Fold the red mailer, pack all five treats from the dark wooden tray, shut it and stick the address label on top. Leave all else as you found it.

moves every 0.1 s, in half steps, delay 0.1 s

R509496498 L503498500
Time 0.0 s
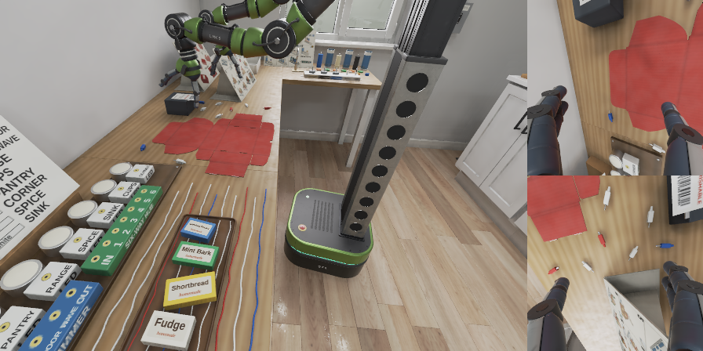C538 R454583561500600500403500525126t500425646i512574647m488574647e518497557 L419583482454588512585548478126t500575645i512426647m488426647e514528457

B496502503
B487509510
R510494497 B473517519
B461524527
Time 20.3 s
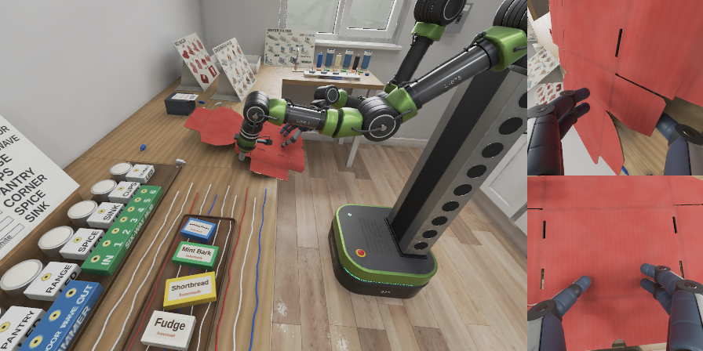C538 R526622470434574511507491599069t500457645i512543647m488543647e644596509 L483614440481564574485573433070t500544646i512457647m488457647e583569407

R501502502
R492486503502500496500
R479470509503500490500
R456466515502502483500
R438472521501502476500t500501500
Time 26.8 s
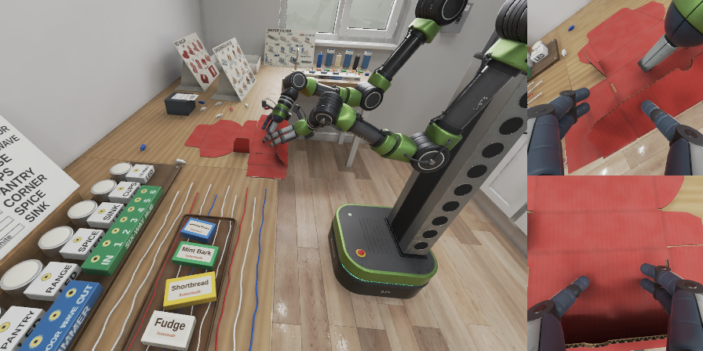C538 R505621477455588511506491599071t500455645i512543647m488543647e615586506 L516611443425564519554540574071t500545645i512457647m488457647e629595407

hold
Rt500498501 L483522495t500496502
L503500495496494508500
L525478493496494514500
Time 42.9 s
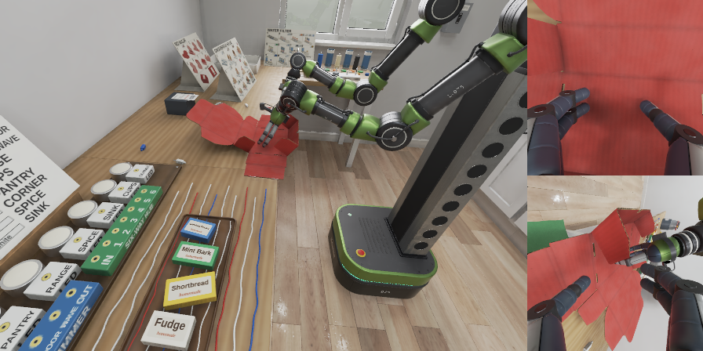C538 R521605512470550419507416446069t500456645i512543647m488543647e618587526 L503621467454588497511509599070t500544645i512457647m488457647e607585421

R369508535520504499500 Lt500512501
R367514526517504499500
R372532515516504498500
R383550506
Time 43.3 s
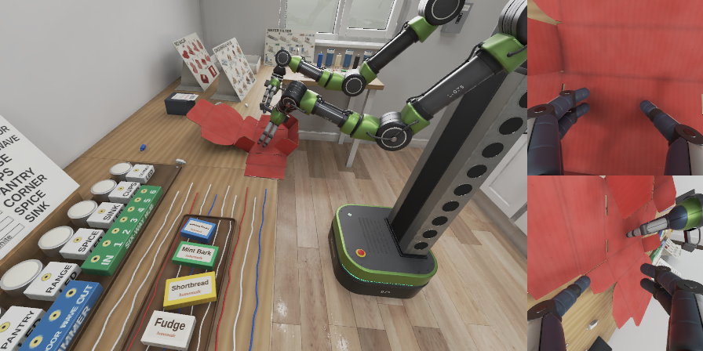C538 R500607520468558425505422438069t500456645i512543647m488543647e599574530 L503621467454589497511509599070t500544646i512457647m488457647e607585421

R413548480509502498500
R446532454
R472516433 Lt500512500
R489504425
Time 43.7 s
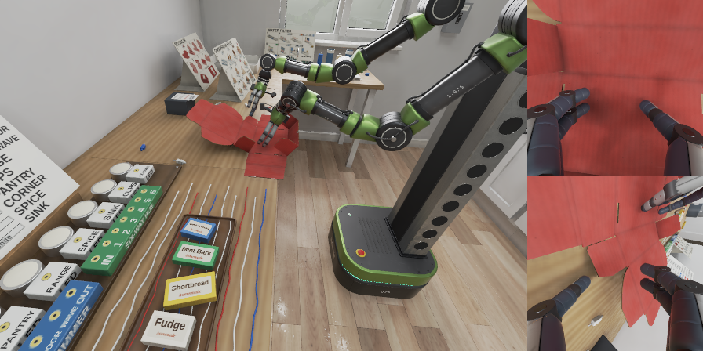C538 R487613518468561427504424435069t500456645i512543647m488543647e590566529 L503621467454589497511509599070t500544646i512457647m488457647e607585421

R510488441495500504500
R530472464489500506500
R545458480479500509500 Lt500512500
R553452481473500511500
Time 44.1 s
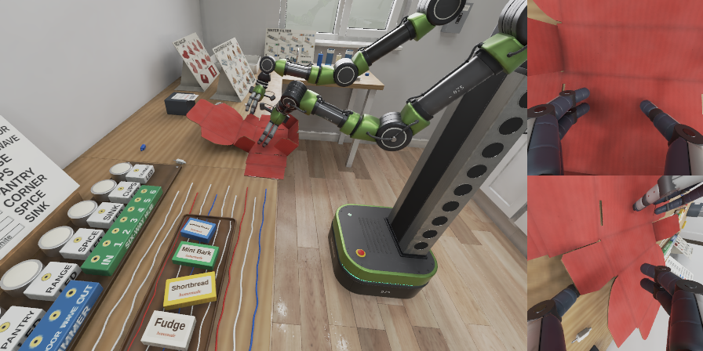C538 R488611508467559426505423436070t500456645i512543647m488543647e594570525 L503621467454589497511509599070t500544646i512457647m488457647e607585421

R546454468475500510500
R535458451481500508500
R517470435
R502484425496498501500
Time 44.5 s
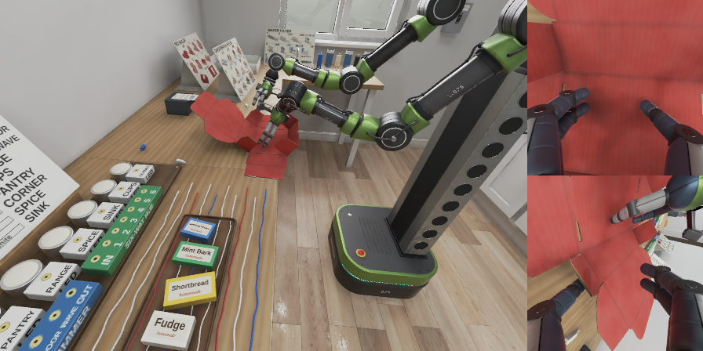C538 R494605505464549421509417445071t500455645i512543647m488543647e600576525 L503621467454589497511509599070t500544646i512457647m488457647e607585421

R489500425502498499500
R478516428
R473534437503500498500
R472546446503500498500t500502501
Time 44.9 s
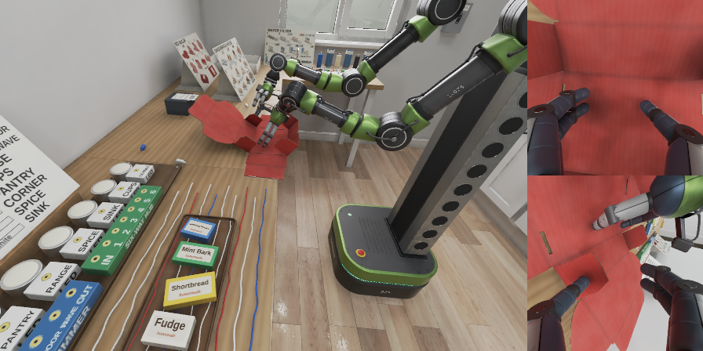C538 R493604492464548420510417445070t500455645i512543647m488543647e599576519 L503621467454589497511509599070t500544646i512457647m488457647e607585421

R477542462
hold
hold
R500504500
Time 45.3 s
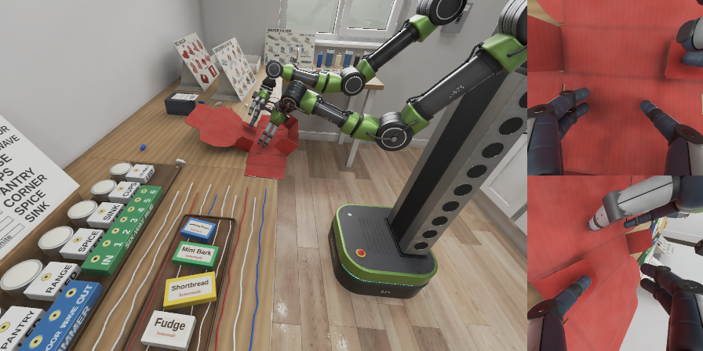C538 R490609486465550421509417444068t500457646i512543647m488543647e597574517 L503621467454589497511509599070t500544646i512457647m488457647e607585421

R510482515t500499499
R522460534498500501500
R529452559497500502500t500498499
R530458576494500502500
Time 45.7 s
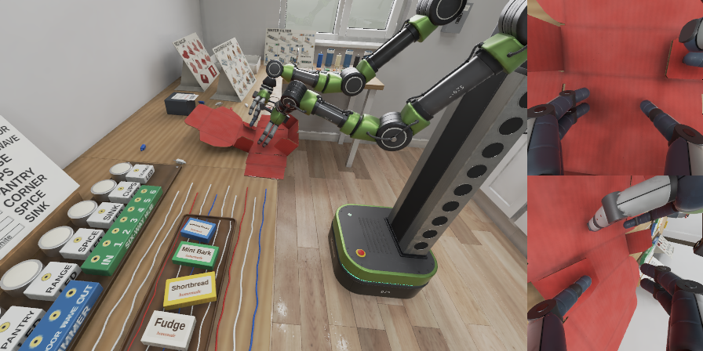C538 R491608488464550421509417444068t500457646i512543647m488543647e598575518 L503621467454589497511509599070t500544646i512457647m488457647e607585421

R525478593494500502500 Lt500512499
R519492595
R511500575
R506502546
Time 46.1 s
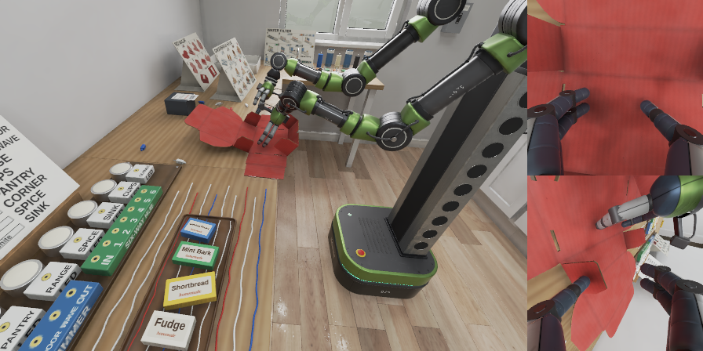C538 R496602502464547420510416446070t500456645i512543647m488543647e601577524 L503621467454589497511509599070t500544645i512457647m488457647e607585421

Lt500512501
hold
hold
hold
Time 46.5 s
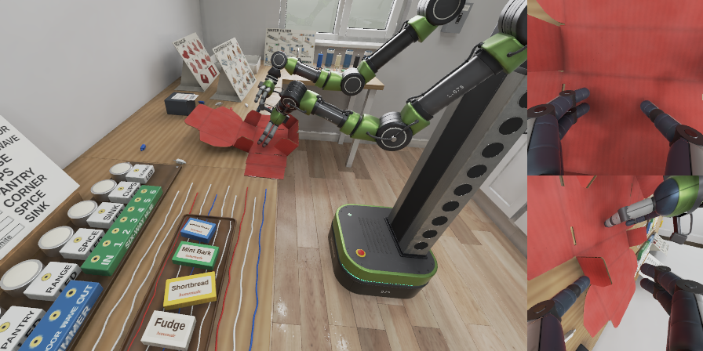C538 R496603505464547419510416447070t500456645i512543647m488543647e601577526 L503621467454589497511509599070t500544645i512457647m488457647e607585421

hold
hold
R498502501
R497504502
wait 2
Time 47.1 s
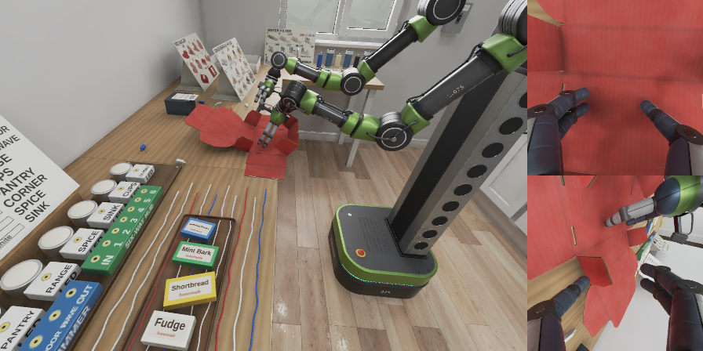C538 R496603506464547419510416447070t500456645i512543647m488543647e601577526 L503621467454589497511509599070t500544645i512457647m488457647e607585421

Lt500511501
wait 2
R508506517498492520500t500508500i500492500m500492500
R515512532495482539500t500512500i500488500m500488500
R514518543496476557500t500504500i500497500m500497500
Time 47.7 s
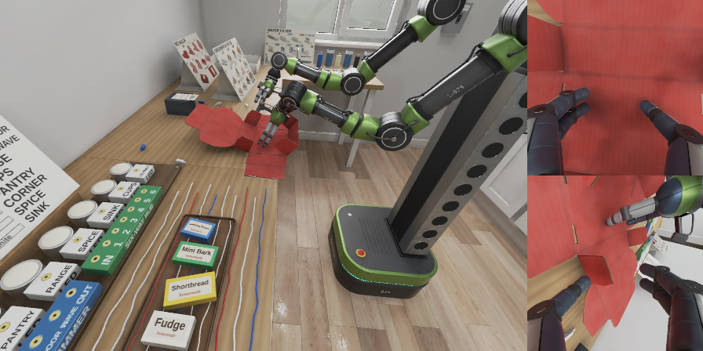C538 R497603507463544418518417448059t500461645i512538647m488538647e603578527 L503621467454589497511509599070t500544646i512457647m488457647e607585421

R501520540496474559500t500509499i500493499m500493499
R458516515497482548500t500503500i500497500m500497500 Lt500512500
R418512481t500509499i500493499m500493499
R408502435498496514500t500520495i500483497m500483497
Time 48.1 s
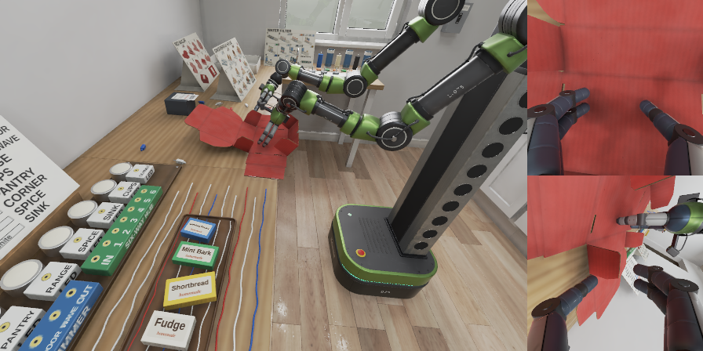C538 R495606511463533413543423453048t500467645i512533646m488533646e607580529 L504621467453588497511509599070t500544646i512457647m488457647e607585421

R427496405501498507500t500504500i500497500m500497500
R476492415504492512500t500495502i500502501m500502501
R519488444506484521500t500489503
R549488474506478531500
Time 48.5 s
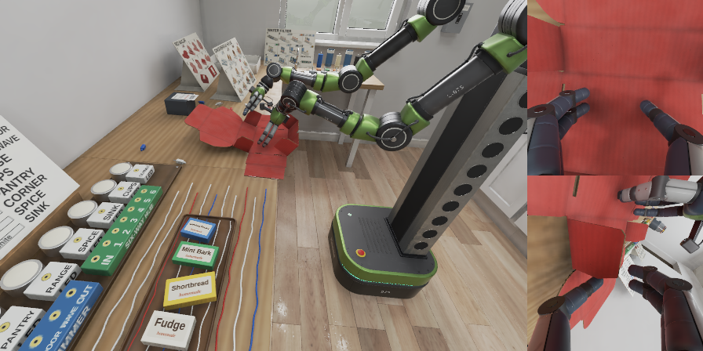C538 R486605498464531412551428454041t500471645i512529646m488529646e600575525 L503621467454589497511509599070t500544646i512457647m488457647e607585421

R562488491506472536500
R567492498507470541500i500501500m500501500
R571498500505468542500
R573502498507472541500
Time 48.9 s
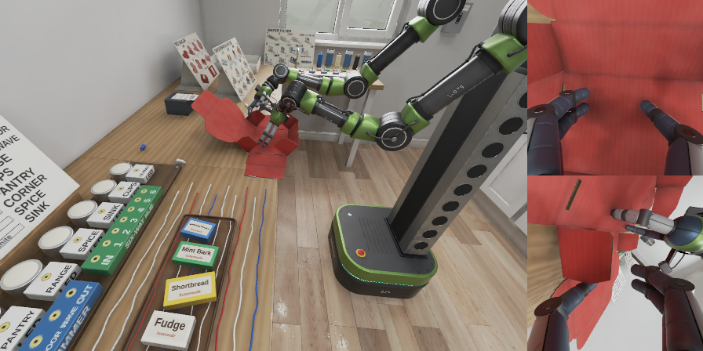C538 R494602497471528409569440459044t500469645i512530647m488530647e606580525 L503621467454588497511509599070t500544646i512457647m488457647e607585421

R573508498506478536500t500499500
R573514496504486528500
R570516495502492519500
R553518493
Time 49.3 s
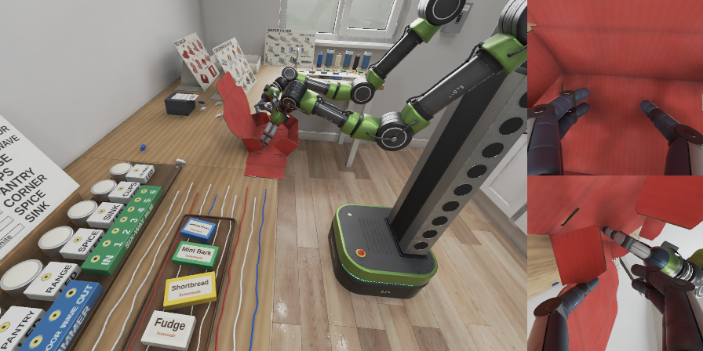C538 R505603497476526407583456466045t500468645i512530647m488530647e615586524 L503621467454588497511509599070t500544646i512457647m488457647e607585421

R531516491
R514514489498498501500
R504514486
R502514486498498501500
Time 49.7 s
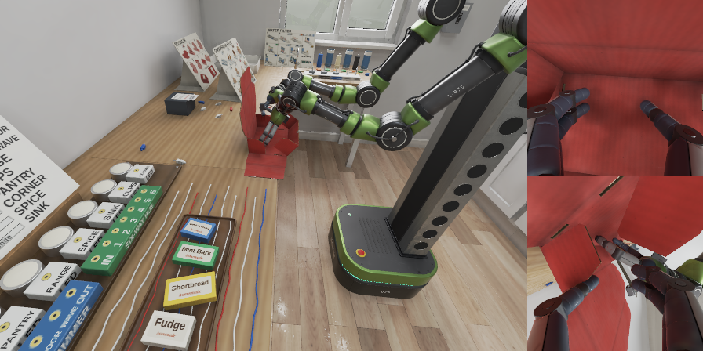C538 R510604495476526406585459467045t500469645i512530647m488530647e622589523 L503621467454588497511509599070t500544646i512457647m488457647e607585421

R500516487
R501514492
hold
Lt500511500
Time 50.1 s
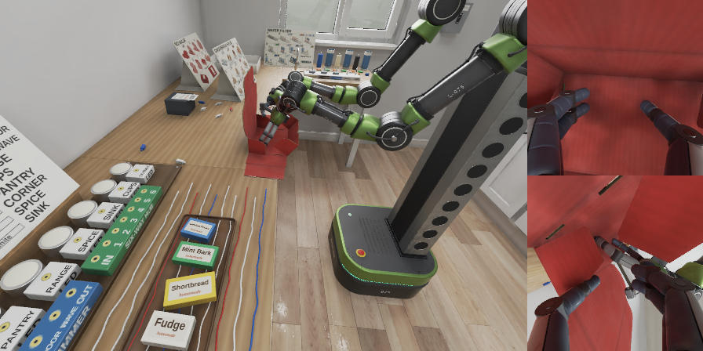C538 R510605494476525406586461467043t500470645i512530647m488530647e622590523 L503621467453588497511509599070t500544646i512457647m488457647e607585421

Rt500497501
hold
Rt500496501
hold
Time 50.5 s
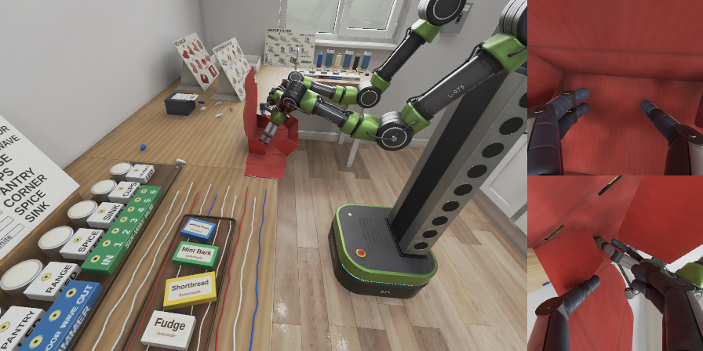C538 R510605493476525406586461467043t500470645i512530647m488530647e622590522 L503621467453588497511509599070t500544645i512457647m488457647e607585421

L504520499492500499500
Rt500495501 L508482491493500501500
L514440479492502503500
R502510499 L518396471492502506500
Rt500493501 L523364464492506512500t500497500
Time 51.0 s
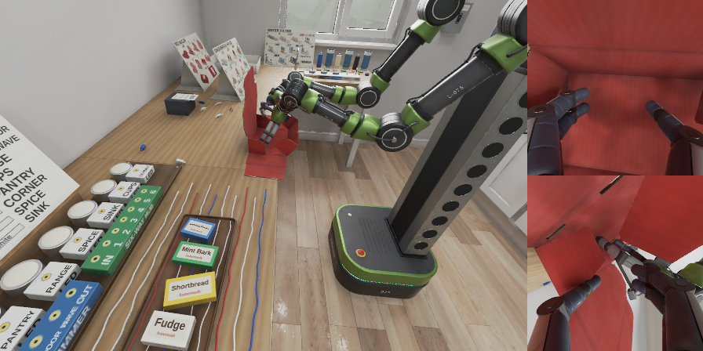C538 R509605494476525406586461467041t500472645i512530647m488530647e622590522 L505615465452588495511511599080t500554646i512457647m488457647e608586421

Rt500492501 L538380465485522520500t500491500
Rt500492500 L551408467476542527500t500490500
Rt500492500 L560440473466558532500
Rt500492500 L564460477463566534500
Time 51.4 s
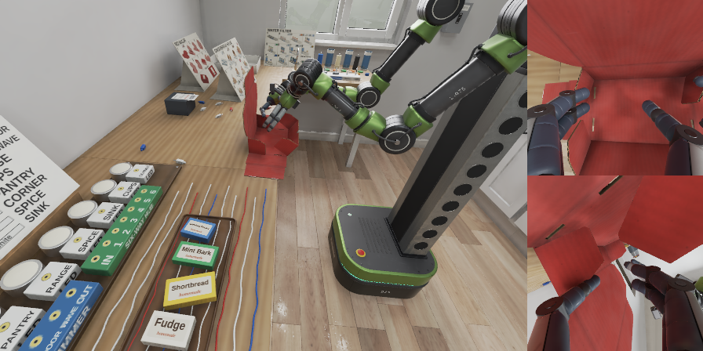C538 R510605493476525406586461468043t500470645i512530647m488530647e623590522 L511598460441581496525523594071t500545646i512457647m488457647e612588419

L566474481462570535500
Rt500492501 L568482482460572537500
L568484482460572537500
Rt500492501 L568486482460570537500
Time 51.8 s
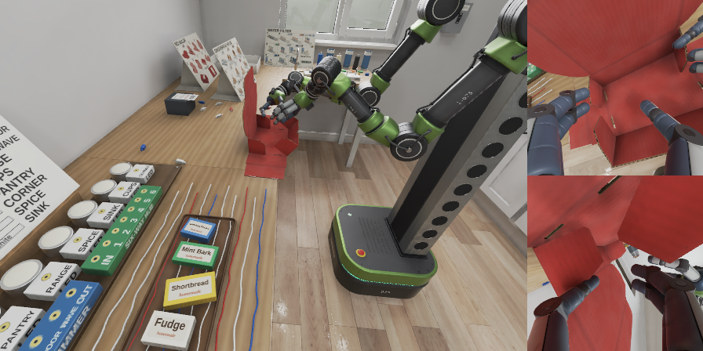C538 R510605493476525406586461468044t500469645i512530647m488530647e623590522 L519595457428570503547545576070t500544646i512457647m488457647e619591416

L569492484462570535500
L572508491463566534500
L570542511471552525500
Rt500492501 L565576530482532516500
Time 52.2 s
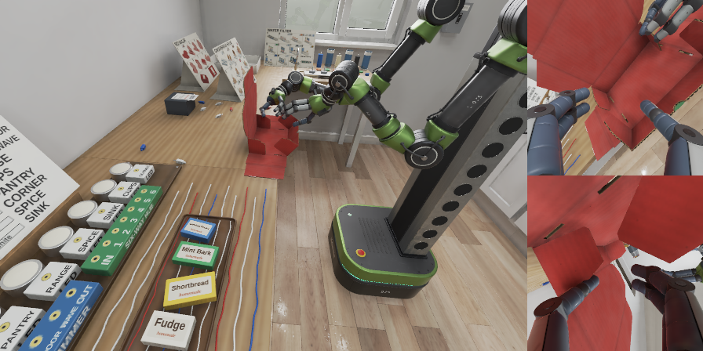C538 R510605493476525406586461468044t500469645i512530647m488530647e623590522 L531595456420556520559569542070t500544646i512457647m488457647e634596411

L548590544491516507500
L529584549
L504552537
L486520524
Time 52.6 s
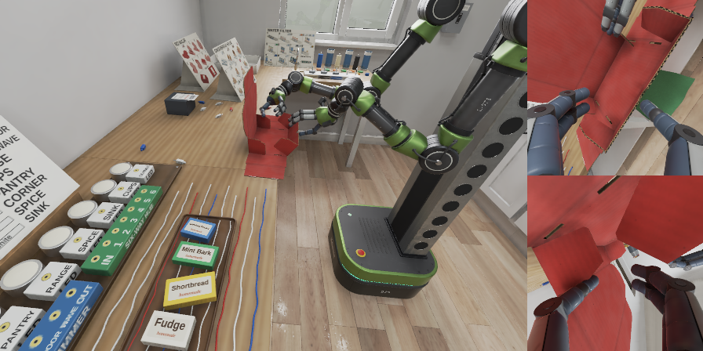C538 R510604493476525406586461468045t500468645i512530647m488530647e622590522 L536607463419554523559573535070t500544646i512457647m488457647e642597409

L476498511
L472486507
L470482504
L470480504
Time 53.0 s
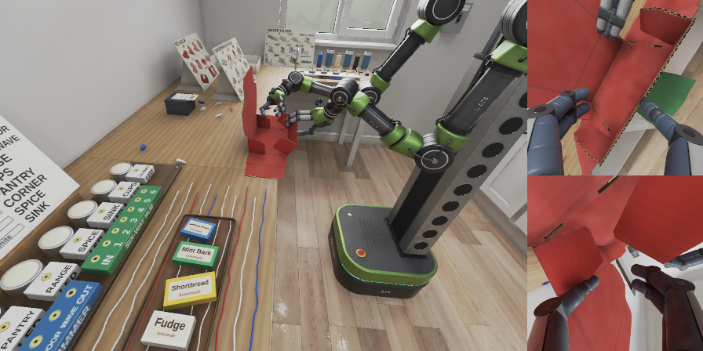C538 R510604493476525406586461468045t500468645i512530647m488530647e622590522 L533606464419554523559573535070t500544646i512457647m488457647e639597410

L467480503
R503514500499500498500 L470482504
R506516501500498513500 L477486503
R508522501502494529500
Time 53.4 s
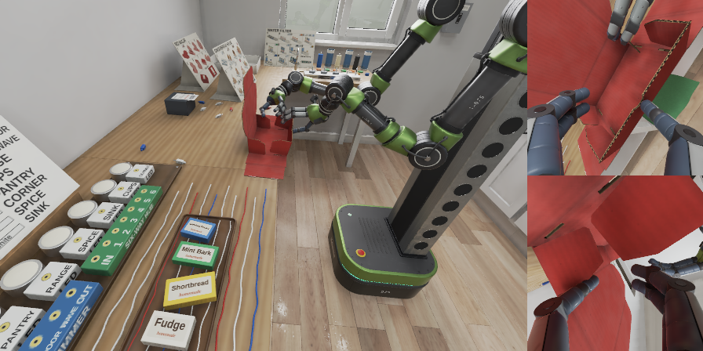C538 R510605493476525406586462468045t500468645i512530647m488530647e623590522 L528604465420555524559573535071t500545646i512457647m488457647e634596412

R508524501503492539500
R508526501505492542500 Lt500498500
R506524501503494536500
R503524500504496530500t500494501
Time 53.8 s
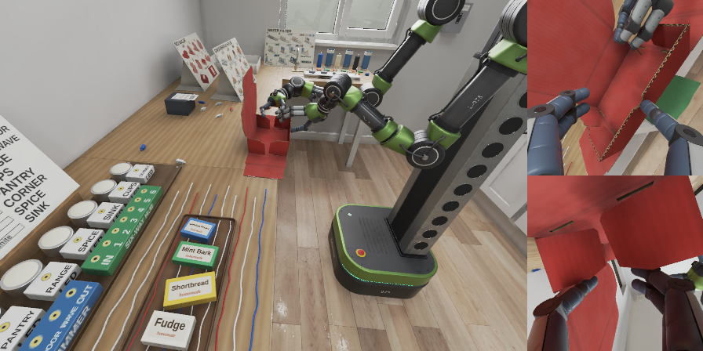C538 R511606493475522406594481471046t500467646i512530647m488530647e625591522 L527603465420555524559573535071t500545646i512457647m488457647e633596413

R502522499502498522500t500495501
R502520499501500517500t500496501
hold
R502516499t500498500
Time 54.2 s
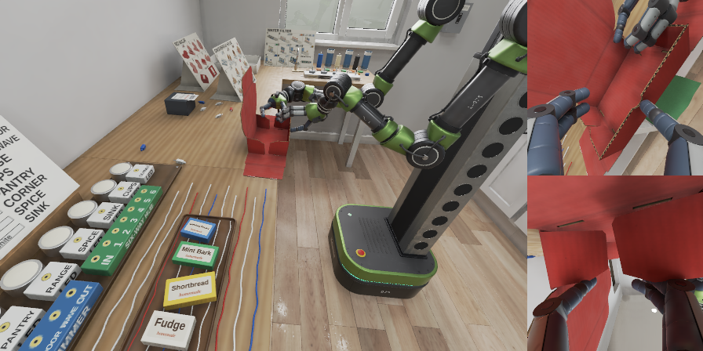C538 R511607493473519406596495471048t500465646i512530647m488530647e627591522 L527603465420554524559573535070t500544646i512457647m488457647e633596413

Rt500500499m500499500 Lt500501500
Rt500505499i500497500m500497500
Rt500509498i500495499m500494499
Rt500509498
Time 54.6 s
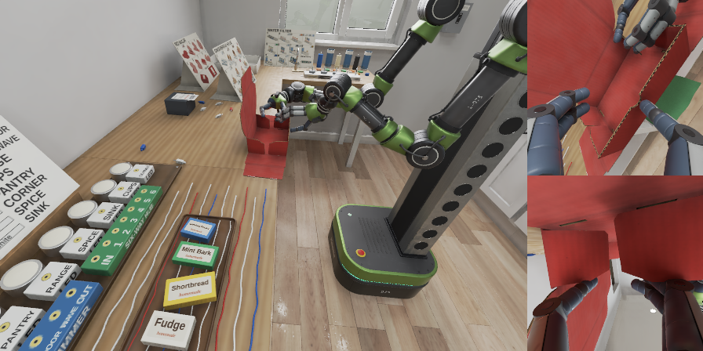C538 R511608493473519406596496471043t500468645i512528646m488529647e627592522 L527603465420554524559573535070t500544646i512457647m488457647e633596413

Rt500505499i500499499m500498499
Rt500501500i500503500m500501500 L502498499
Rt500498501i500504501m500503501
Rt500497501i500505501 L504500492t500496500i500504500m500504500
Rt500497501m500503501 L516504462504498502500t500495500i500505500m500505500
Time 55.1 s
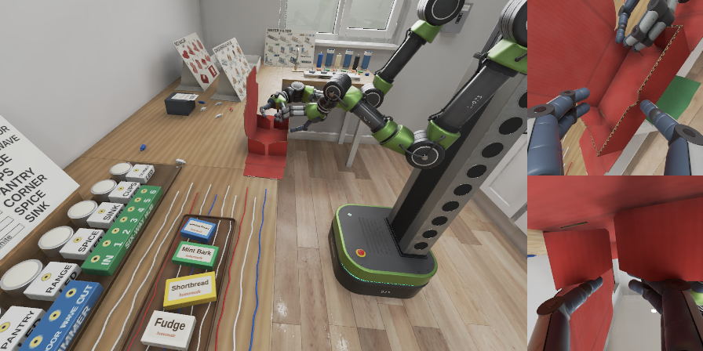C538 R510608493473519406596495471034t500474644i512524645m488526646e627592522 L527603465420554524559573535070t500544646i512457647m488457647e633596413

Rt500497501i500504501m500502500 L529508424510492503500i500505500m500505500
L530512390520482502500t500495500i500505500m500505500
L526516372530470502500t500496500
Rt500498500i500503500 L517520364537460501500t500486498i500511499m500511499
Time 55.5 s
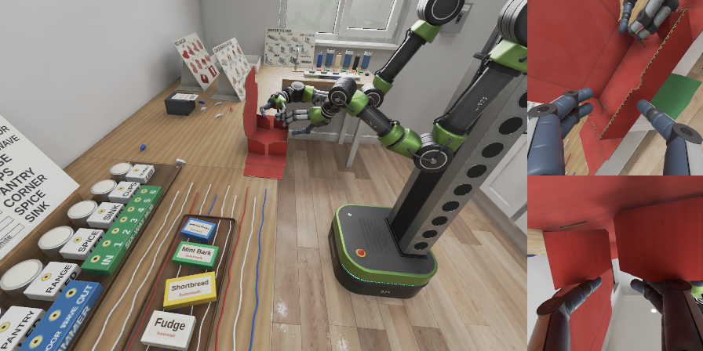C538 R511608493473519406596495471039t500472645i512527646m488529647e627592522 L530604457418553523558572540060t500539646i512462647m488462647e639597409

Rt500498500 L514524364541454503500t500495499i500504499m500504499
L511530369545448505500t500502500i500499500m500499500
L513538378550442509500t500506501
Rm500501500 L511546392554436513500i500497501m500497501
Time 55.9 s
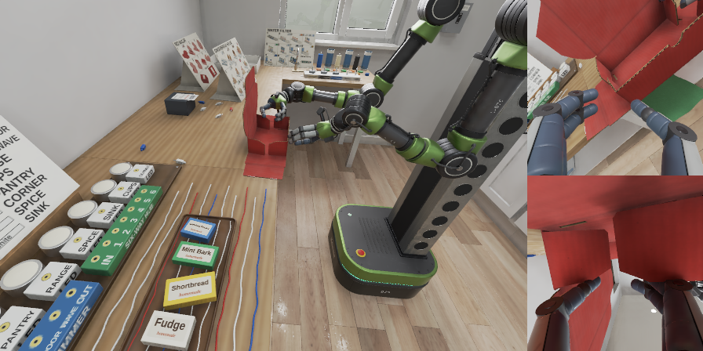C538 R511608493473519406596495471040t500471645i512527646m488529646e627592522 L532608434413547513543559568050t500534645i512467646m488467646e656598404

L511554407558432518500
L510566423559432522500
L510576439560434527500
L509582460554442529500
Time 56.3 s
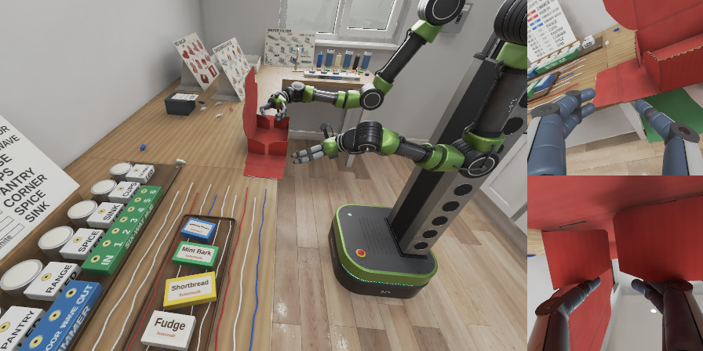C538 R511608493473519406596495471041t500471645i512528646m488530646e627592522 L533614421408539498515540590054t500536646i512465647m488465647e667596404

L508582478544450529500
L507582492538458529500
L492570499527466522500
L464550500
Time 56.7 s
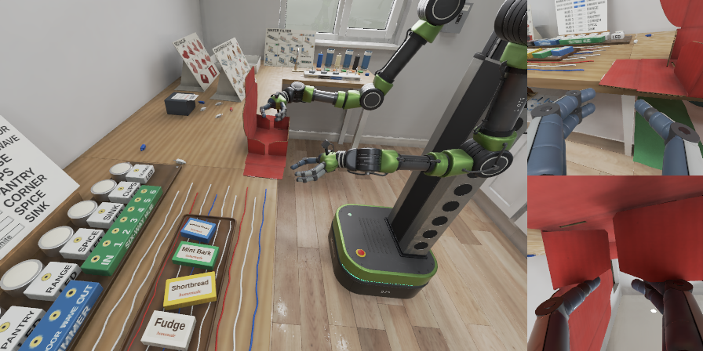C538 R511608493473519406596495471041t500471645i512528646m488530646e627591522 L534626416406528481485515598054t500536646i512465647m488465647e674595403

L446524502
L444504506
L459488507
L477474503
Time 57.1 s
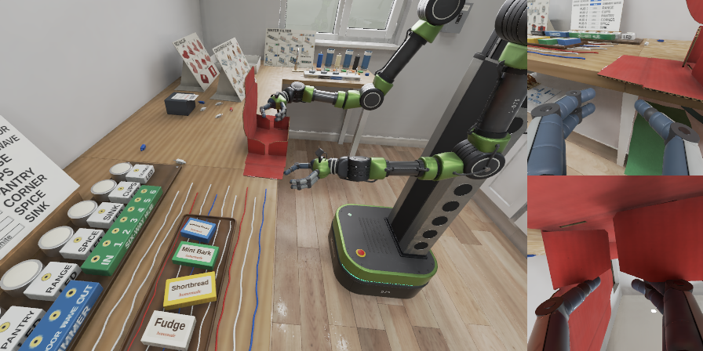C538 R511608493473519406596495471041t500471645i512528646m488530646e627591522 L528632416407524474475507596054t500536646i512465647m488465647e667596402

L488462502498504504500
L493458498492510509500
L492460496489524512500
L488458494486540511500
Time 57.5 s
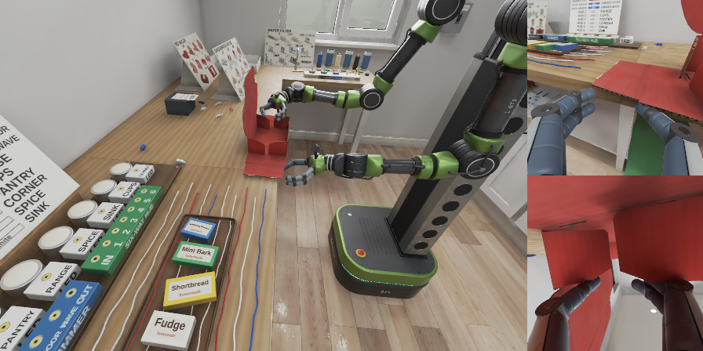C538 R511608493473519406596495471041t500471645i512528646m488530646e627592522 L525627416406523475476508597054t500536646i512465647m488465647e665597403

L482460494486554511500t500501500
L478458495487564510500
L475462497496570508500
L473464498504572502500
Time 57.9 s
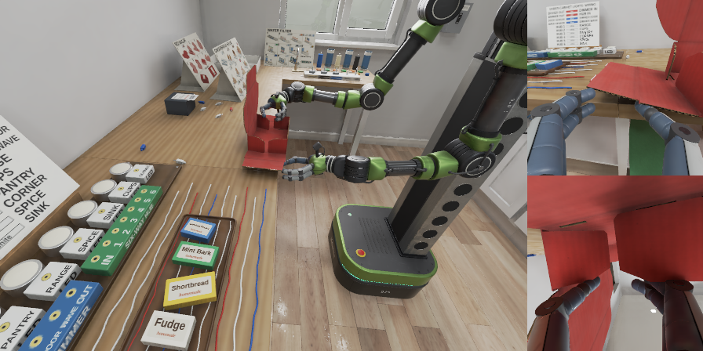C538 R511608493472519406596496471041t500470645i512528646m488530646e627592522 L522622416401516496499514599055t500537646i512464647m488465647e663597405

L472468500513570497500
L470470501519568492500
L476474501521556491500
hold
